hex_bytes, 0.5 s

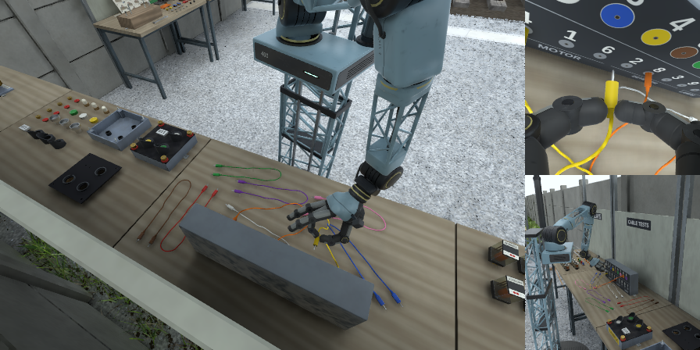R 154 714 312, -59 70 -40, -81 -49 33, 6, tips 0 -17 159, 30 99 174, 0 12 160, -30 100 174. Camera 855, -2 78 62, 100 3 0

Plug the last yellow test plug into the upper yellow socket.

8FF9CE8ED6387B87AEFFF80080D7FB8007DB8138007F27FA8007DD811
